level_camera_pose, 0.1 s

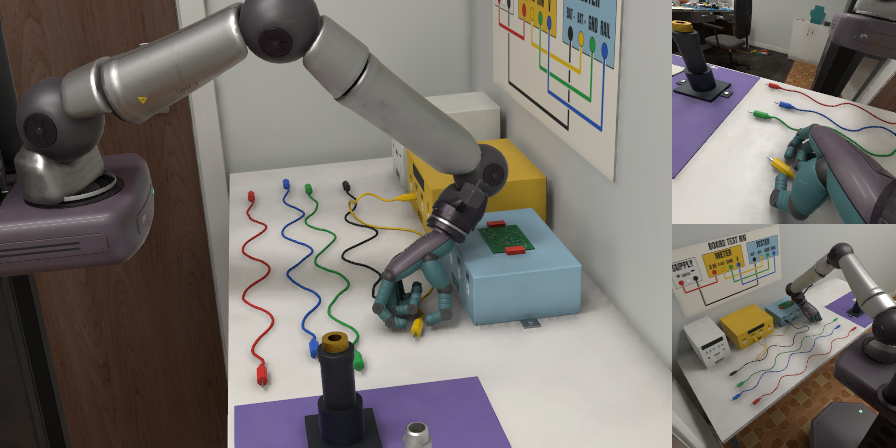R 67 606 1082, 5 91 -42, -100 5 -1, 12, tips 18 28 106, 18 66 107, 6 43 74, -10 40 66, -21 39 59. Base. Camera 608, -3 38 93, 100 7 0
R517652521505591458400505499012t500500500i500500500m500500500r500500500l500500500 B500500500

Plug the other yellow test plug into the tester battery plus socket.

R516653521501591458400500499012m500501499
